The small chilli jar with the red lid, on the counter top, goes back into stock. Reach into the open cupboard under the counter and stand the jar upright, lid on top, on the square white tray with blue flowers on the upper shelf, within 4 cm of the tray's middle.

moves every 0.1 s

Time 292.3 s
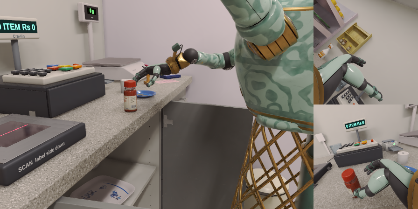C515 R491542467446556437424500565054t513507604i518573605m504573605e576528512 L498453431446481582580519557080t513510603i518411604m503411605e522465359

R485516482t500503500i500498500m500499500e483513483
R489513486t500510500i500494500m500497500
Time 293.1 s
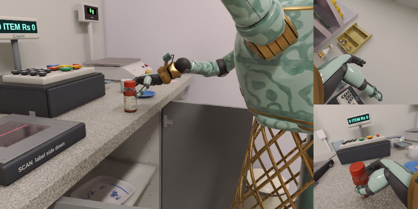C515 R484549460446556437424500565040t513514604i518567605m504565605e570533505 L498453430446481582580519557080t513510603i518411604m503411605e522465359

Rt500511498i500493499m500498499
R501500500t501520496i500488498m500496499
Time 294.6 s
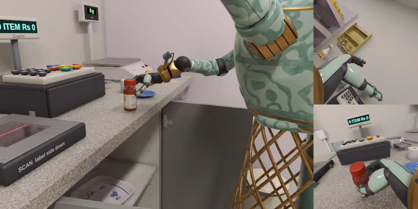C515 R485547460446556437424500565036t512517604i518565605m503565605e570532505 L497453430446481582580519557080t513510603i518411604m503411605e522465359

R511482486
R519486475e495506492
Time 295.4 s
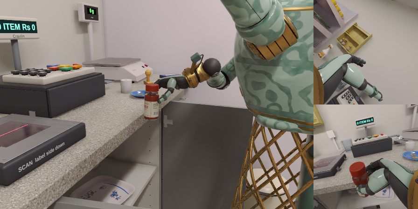C515 R504547432443556439426500568035t512517604i518565605m503564605e567543491 L497453430446481582580518557080t513510603i518411604m503411605e522465359

R515505484
R508503493t504519495
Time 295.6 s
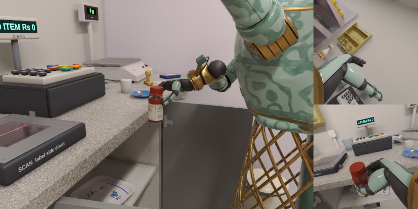C515 R507548430443556439426499568035t512517604i518565605m503564605e567544488 L497453430446481582580518557080t513510603i518411604m503411605e522465359

R503501498
hold
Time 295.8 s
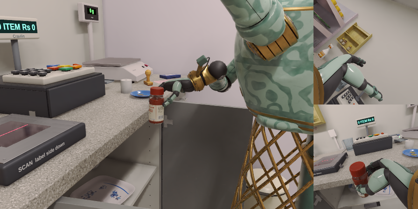C515 R507548429444556439426500568035t513517604i518565605m503564605e567545488 L497453430446481582580518557080t513510603i518411604m503411605e522465359

hold
hold
R502502500 L502502500
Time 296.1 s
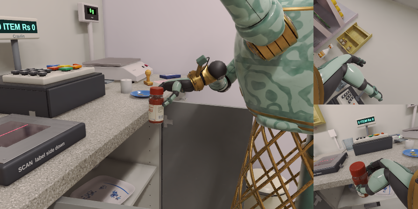C515 R507548429444556439426500568035t513517604i518565605m503564605e567545488 L497453430446481582580518557080t513510603i518411604m503411605e522465359

R502505501e501506500 L502505500e499507500
R502509501e501511500 L502509501e499511500
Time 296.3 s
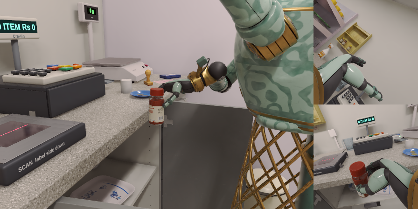C515 R507549429444556439426500567035t513517604i518565605m503564605e568546488 L497454430446481582580519557080t513510603i518411604m503411605e521466359

R501513501e500514500 L502513501e499515500
R501516500e499517501 L502517501e499518500
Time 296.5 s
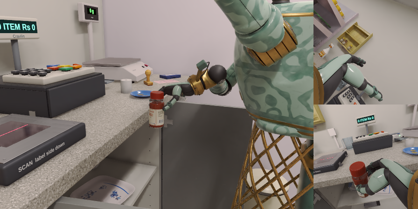C515 R507551429444556439426500567035t513517604i518565605m503564605e568549488 L497456430446481582580518557080t513510603i518411604m503411605e521469359

R501520501e499519501 L502521501e499521500
R502523501e501521501 L502523501e498523501
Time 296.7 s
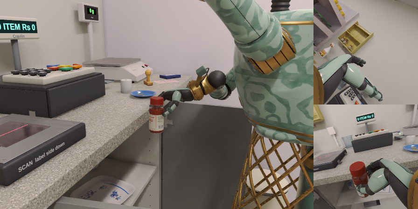C515 R507557429444556439426500567035t513517604i518565605m503564605e568553488 L497462430446481582580518557080t513510603i518411604m503411605e521473359

R502526500e502522502 L502526501e497524501
R502525500e501521501 L503525501e498523501
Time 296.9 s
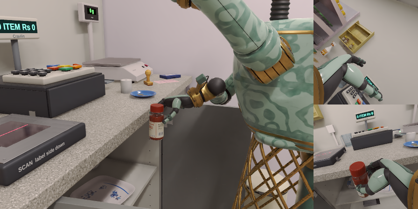C515 R507562429444556439426500567035t513517604i518565605m503564605e568558488 L497468430446481582580518557080t513510603i518411604m503411605e521478359

R501521501e500520501 L502521500e499522500
R501520501e500520501 L502519500e499521500
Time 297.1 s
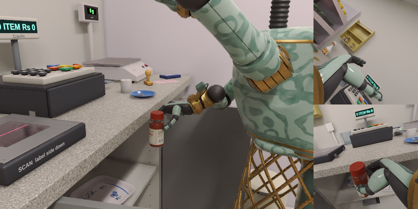C515 R507566429444556439426500567035t513517604i518565605m503564605e568563488 L497471430446481582580518557080t513510603i518411604m503411605e521483359

R502519500e499519501 L502518501e499521500
R502519500e499520501 L502520501e499521500
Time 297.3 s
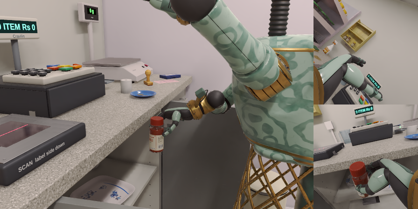C515 R507572429444556439426500567035t513517604i518565605m503564605e568567488 L497477430446481582580518557080t513510603i518411604m503411605e521487359

R501520501e500520501 L502521501e499522500
R501520501e500520501 L502520501e499522500
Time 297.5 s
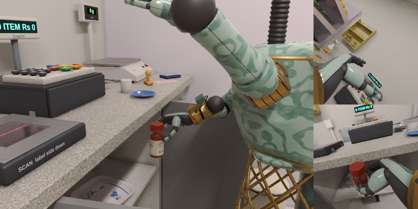C515 R507576429444556439426500567035t513517604i518565605m503564605e568571488 L497481430446481582580518557080t513510603i518411604m503411605e521492359

R501520500e500520500 L502520501e499522500
R501519500e499520500 L502520500e499521500
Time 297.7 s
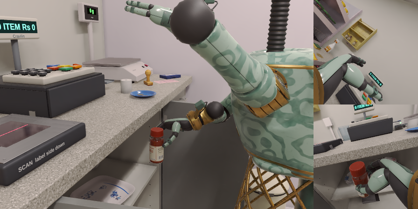C515 R507579429444556439426500567035t513517604i518565605m503564605e568576488 L497485430446481582580518557080t513510603i518411604m503411605e521496359

R502519500e499519501 L502519500e500521500
R502520500e500520501 L502521501e499521500
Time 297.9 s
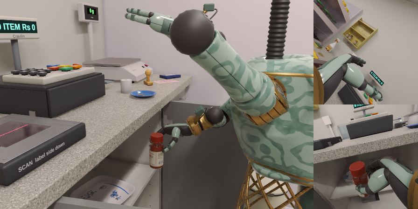C515 R507585429444556439426500567035t513517604i518565605m503564605e568580488 L497490430446481582580518557080t513510603i518411604m503411605e521500359

R501520501e500520501 L502521501e499521500
R501520501e500520501 L502519501e499521500
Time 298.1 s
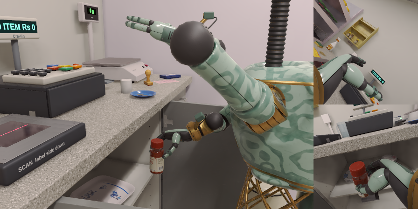C515 R507590429444556439426500567035t513517604i518565605m503564605e568585488 L498495430446481582580519557080t513510603i518411604m503411605e521505359

R501519501e499520501 L502518500e499521500
R501520500e500520501 L502520500e499522500
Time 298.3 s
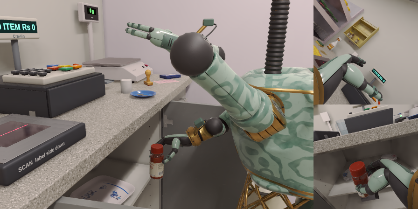C515 R507594430444556439426500567035t513517604i518565605m503564605e568589488 L498499430446481582580518557080t513510603i518411604m503411605e521509359

R501519500e499520501 L501520501e499521500
R502520500e500520501 L501521501e499521500
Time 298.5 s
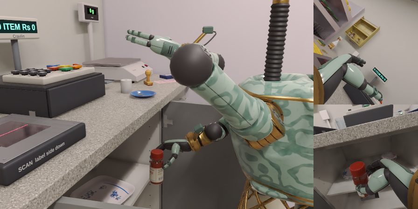C515 R507598429444556439426500567035t513517604i518565605m503564605e568594488 L497503430446481582580518557080t513510603i518411604m503411605e521514359

R502519501e500520501 L502520501e499521500
R501519501e500520501 L502519501e499521500
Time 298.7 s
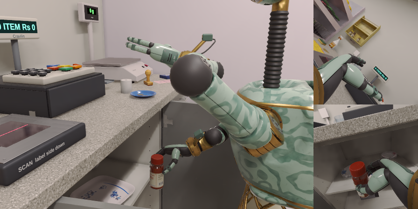C515 R507603429444556439426500567035t513517604i518565605m503564605e568598488 L497508430446481582580518557080t513510603i518411604m503411605e521518359

R501520500e499520500 L502519501e499521500
R501521500e500520501 L502521500e499522500
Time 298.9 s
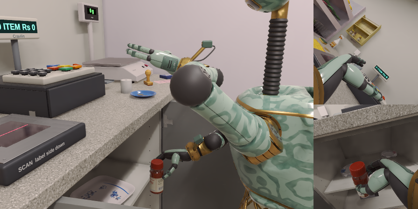C515 R507606430444556439426500567035t513517604i518565605m503564605e568603488 L497511430446481582580518557080t513510603i518411604m503411605e521523359

R501520500e500520501 L502521500e499522500
R501519500e500520501 L502520500e499521500
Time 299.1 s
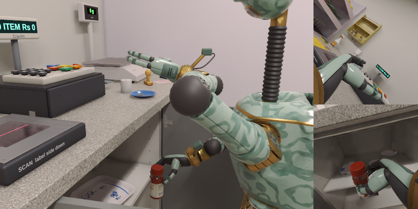C515 R507612429444556439426500567035t513517604i518565605m503564605e568607488 L498517430446481582580518557080t513510603i518411604m503411605e521527359

R501519500e499519501 L502519501e499521500
R501520501e500520501 L501520501e499521500
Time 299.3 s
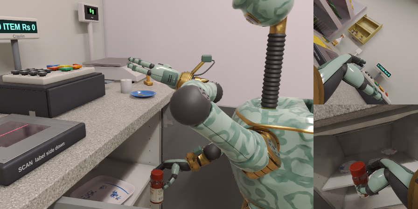C515 R507616429444556439426500567035t513517604i518565605m503564605e568611488 L498521430446481582580518557080t513510603i518411604m503411605e521532359

R501520501e500520501 L501520501e499521500
R502519500e500520501 L502519500e500521500
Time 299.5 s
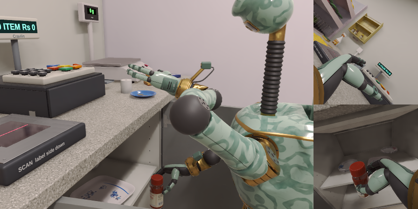C515 R507620430444556439426500567035t513517604i518565605m503564605e568616488 L497526430446481582580519557080t513510603i518411604m503411605e521536359

R502516500e498519500 L502517500e500521499
R501513500e497518500 L502513501e501519499
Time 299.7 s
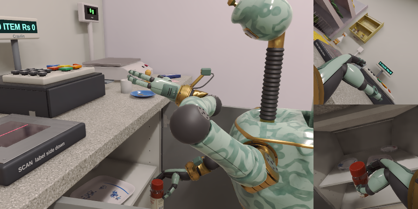C515 R507624429444556439426500567035t513517604i518565605m503564605e568620488 L498530430446481582580519557080t513510603i518411604m503411605e521540359

R501509501e498512500 L501508501e500513500
R501504501e500505500 L501505500e499506500
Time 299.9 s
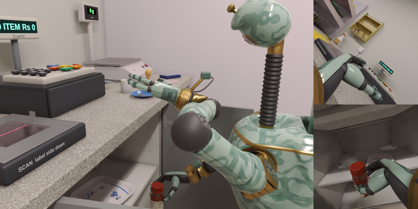C515 R507626429444556439426500567035t513517604i518565605m503564605e567623488 L498531430446481582580519557080t513510603i518411604m503411605e522543359

R501501500e501501501 L502502500e499502500
hold
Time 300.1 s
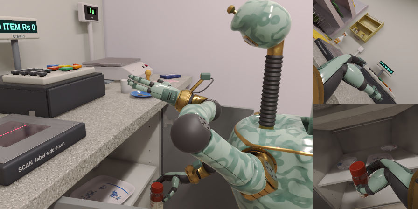C515 R507627430444556439426500567035t513517604i518565605m503564605e568624488 L498532430446481582580519557080t513510603i518411604m503411605e522544359

hold
hold
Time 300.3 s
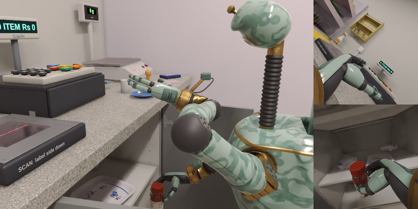C515 R507627429444556439426500567035t513517604i518565605m503564605e568624488 L498532430446481582580518557080t513510603i518411604m503411605e522544359

R493503506500501500500
R484505512500502500500
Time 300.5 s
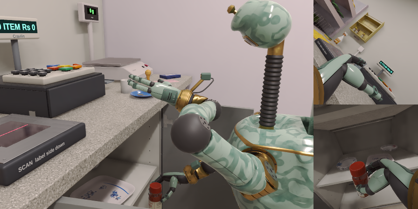C515 R505628431443556439427500568035t513517604i518565605m503564605e567623488 L498532430446481582580518557080t513510603i518411604m503411605e522544359

R474508519499503500500
R466510525500505500500
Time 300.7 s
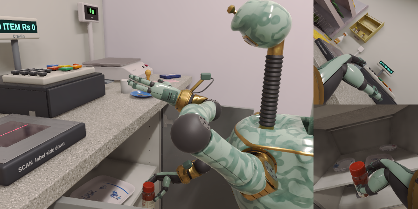C515 R500629434443556440428500569035t513517604i518565605m503564605e567622490 L498532430446481582580518557080t513510603i518411604m503411605e521544359

R461510530500506500500e494492506
R460509532500506500500e493492504
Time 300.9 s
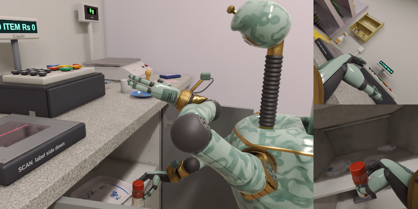C515 R489632442440556443432501573035t513517604i518565605m503564605e565620492 L498532430446481582580518557080t513510603i518411604m503411605e521544359

R461508533500506500500e491491502
R462506534500507501500e489490500
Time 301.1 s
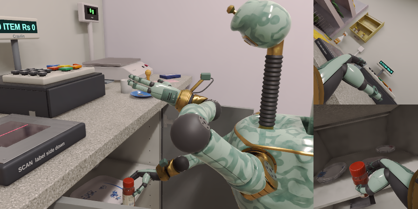C515 R480633449437556446435501576035t513517604i518565605m503564605e563618492 L498532430446481582580518557080t513510603i518411604m503411605e522544359

R463505535500508501500e487490497
R463505536501508500500e485490494
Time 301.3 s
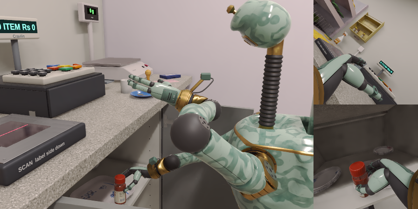C515 R472635457434556449439500579035t513517604i518565605m503564605e561616492 L498532430446481582580518557080t513510603i518411604m503411605e522544359

R464504537501509500500
R467504537500510500500
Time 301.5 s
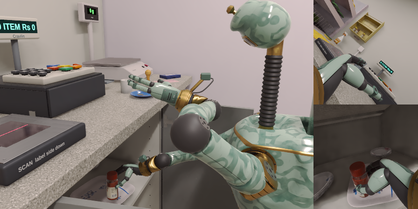C515 R463636465431556454445500583035t513517604i518565605m503564605e557613490 L498532430446481582580518557080t513510603i518411604m503411605e522544359

R471506535500511500500
R476509531500511500500
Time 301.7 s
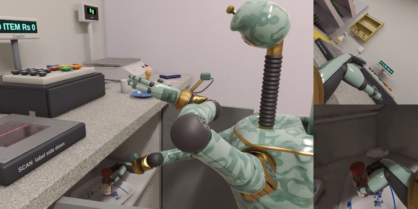C515 R457637473428556460451501587035t513517604i518565605m503564605e554610488 L498532430446481582580518557080t513510603i518411604m503411605e522544359

R483512523500508500500
R491515516501504500500
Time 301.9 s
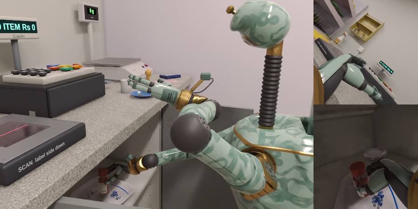C515 R453640477426556463456501590035t513517604i518565605m503564605e550608484 L498532430446481582580518557080t513510603i518411604m503411605e522544359

R497513509
R500511504
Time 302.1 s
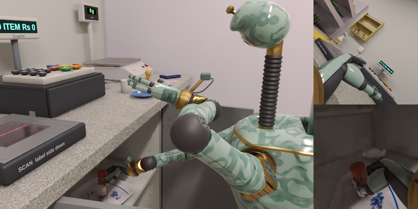C515 R452643479426556464456500590035t513517604i518565605m503564605e549608481 L498532430446481582580518557080t513510603i518411604m503411605e522544359

R501508502
R502505500
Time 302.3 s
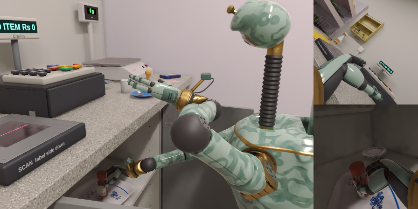C515 R452644479425556464456500590035t514517604i519565605m503564605e548608480 L498532430446481582580519557080t513510603i518411604m503411605e522544359

Rt500520495i498485497m501495499
hold
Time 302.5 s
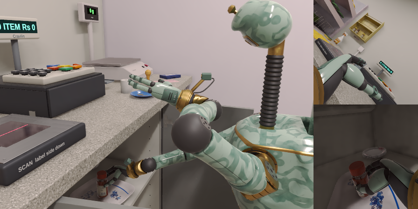C515 R452644479425556464456499590035t514517604i518565605m504564605e548608479 L498532430446481582580519557080t513510603i518411604m503411605e522544359

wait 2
Rt500515497i499489498m500496499
Rt500505500i499496500m500499500
Rt500499500i500501500m500501500
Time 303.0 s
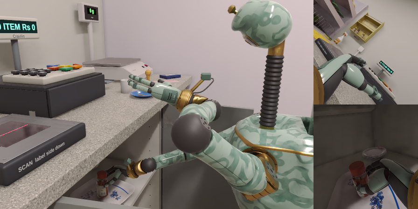C515 R452644479425556464456499590036t514516604i518565605m504564605e548608479 L498532430446481582580518557080t513510603i518411604m503411605e521544359

Rt500498500i500502500m500502500
Rt499497500i500503500m500504500
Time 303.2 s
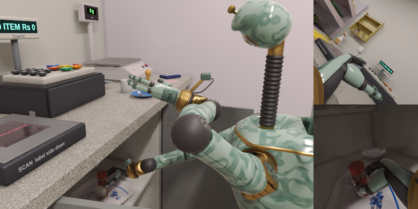C515 R452645479426556464456500590039t515515604i518567605m504565605e548608479 L498532430446481582580518557080t513510603i518411604m503411605e521544359

R502501500t499496500i500504500m500505500
Rt499495500m500503500
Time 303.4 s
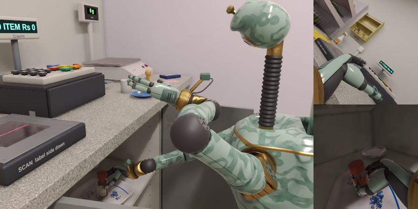C515 R452646479426556464456500590043t514513605i518569605m504568605e548608479 L497532430446481582580518557080t513510603i518411604m503411605e522544359

Rt499496500i500501500m499502500
R503498500t499495500i500502500m499503501
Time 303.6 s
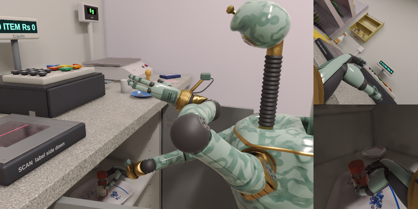C515 R452645479426556464456500590047t514510605i518570605m504569605e548608479 L498532430446481582580518557080t513510603i518411604m503411605e522544359

R505497501t499493500i500505500m499507501
R509494503m500506500
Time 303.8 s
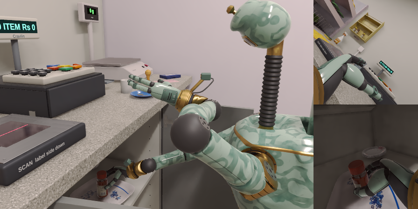C515 R452645479426556464456500590051t514508605i518571605m504571605e549608480 L498532430446481582580518557080t513510603i518411604m503411605e522544359

R515490505
R521486503e518510523
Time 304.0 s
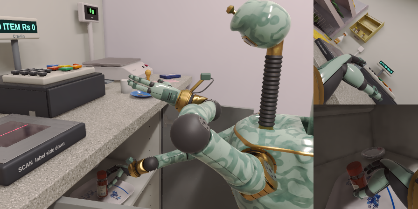C515 R455643480426556464456500590059t513504605i518575605m504575605e552610485 L498532430446481582580518557080t513510603i518411604m503411605e522544359

R530482495
R537479485
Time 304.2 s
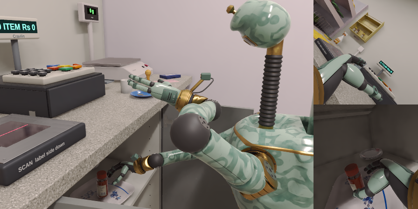C515 R459641480426556464457500590060t513503605i518575605m504576605e557612491 L498532430446481582580519557080t513510603i518411604m503411605e522543359

R537482472
R533487462e509512498
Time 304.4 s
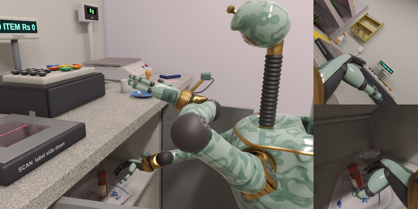C515 R469635474426556464456500590060t513503605i518575605m504576605e561614494 L498532430446481582580519557080t513510603i518411604m503411605e522544359

R527492456e503513487
R521494456e498511482
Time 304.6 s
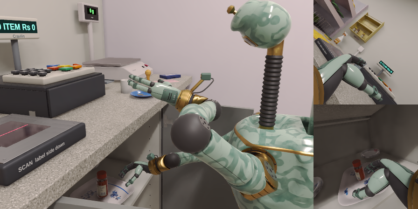C515 R476633465426556464457500590060t513503605i518575605m504576605e562617492 L498532430446481582580519557080t513510603i518411604m503411605e522544359

R515497464
R510499476
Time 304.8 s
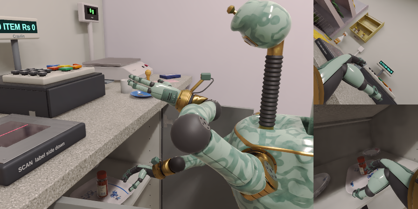C515 R479633457426556464456500590060t513503605i518575605m504576605e561619488 L498532430446481582580518557080t513510603i518411604m503411605e522544359

R505499488
hold
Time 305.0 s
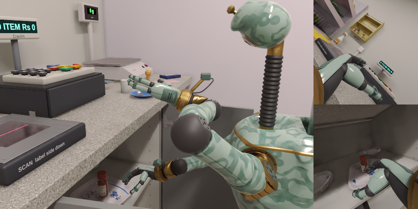C515 R480633454426556464456500590060t513503605i518575605m504576605e561619486 L498532430446481582580518557080t513510603i518411604m503411605e522544359

R501500500
hold
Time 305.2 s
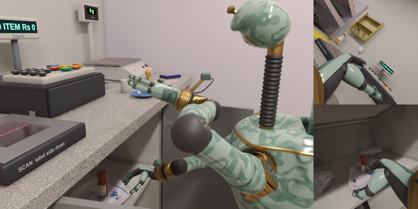C515 R480633453426556464456500590060t513503605i518575605m504576605e561619486 L498532430446481582580518557080t513510603i518411604m503411605e522544359

hold
hold
